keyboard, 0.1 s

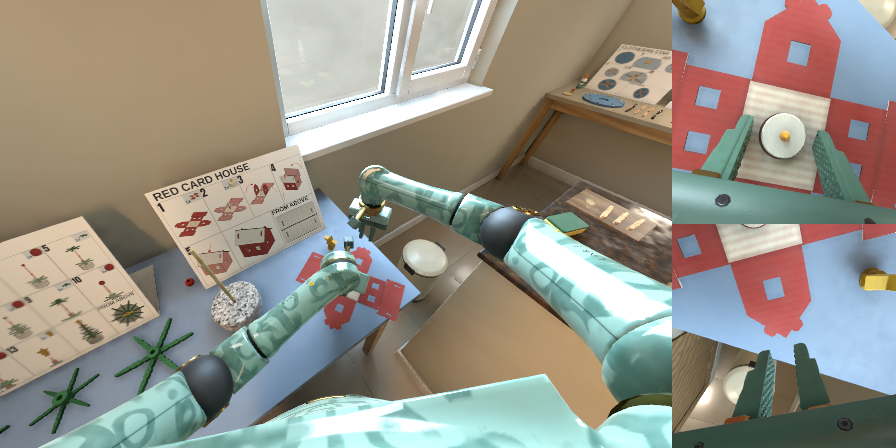R 95 550 438, 0 100 -1, -92 0 40, 20. L 42 604 313, 16 91 39, 92 0 -39, 56. Base. Camera 625, 0 75 66, 100 0 0

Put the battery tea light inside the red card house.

L> z10
